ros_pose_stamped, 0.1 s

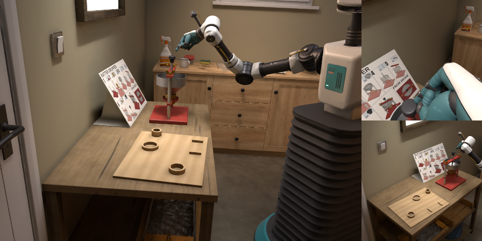R 496 -644 367, 64 -19 -75, -23 -97 5, 0, tips 21 44 81, 17 47 124, 6 44 75, -10 40 66, -22 38 60. Base. Camera 1232 802 595, -44 -82 -36, -89 46 5
pose: {position: {x: 0.4959, y: -0.6442, z: 0.3674}, orientation: {x: 0.930, y: -0.102, z: 0.348, w: 0.063}}
gripper: {position: 0.0000}
thumb: {thumb_x: 0.0212, thumb_y: 0.0439, thumb_z: 0.0807}
index: {index_x: 0.0175, index_y: 0.0472, index_z: 0.1243}
middle: {middle_x: 0.0060, middle_y: 0.0438, middle_z: 0.0748}
ring: {ring_x: -0.0098, ring_y: 0.0401, ring_z: 0.0658}
little: {little_x: -0.0218, little_y: 0.0383, little_z: 0.0599}
base: {forward: 0.0000, left: 0.0000, turn_left: 0.000}

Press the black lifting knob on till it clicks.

pose: {position: {x: 0.5024, y: -0.6450, z: 0.3686}, orientation: {x: 0.953, y: -0.081, z: 0.279, w: 0.089}}
thumb: {thumb_x: 0.0210, thumb_y: 0.0437, thumb_z: 0.0805}
index: {index_x: 0.0175, index_y: 0.0473, index_z: 0.1242}
middle: {middle_x: 0.0060, middle_y: 0.0434, middle_z: 0.0746}
ring: {ring_x: -0.0098, ring_y: 0.0401, ring_z: 0.0657}
little: {little_x: -0.0217, little_y: 0.0383, little_z: 0.0598}
base: {forward: 0.0001, left: 0.0000, turn_left: 0.000}
